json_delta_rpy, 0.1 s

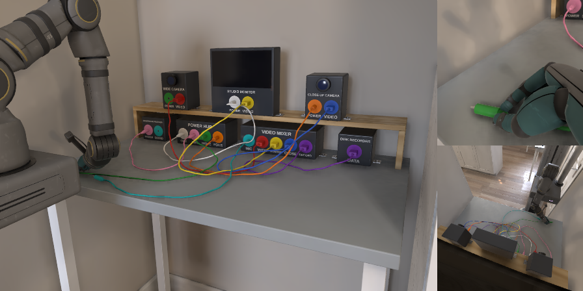R 363 150 10, -25 74 -62, 95 29 -4, 0, tips 13 32 104, 14 48 104, 5 37 61. Base. Camera -312 -693 363, 84 46 -28, 48 -88 -3

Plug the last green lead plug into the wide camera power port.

{"arm": {"position": {"x": 0.5, "y": -0.6, "z": 4.7}, "thumb": {"thumb_x": 0.0, "thumb_y": -2.0, "thumb_z": 0.5}, "index": {"index_x": -0.8, "index_y": 3.2, "index_z": 0.5}, "middle": {"middle_x": 0.0, "middle_y": 0.1, "middle_z": -1.6}}}
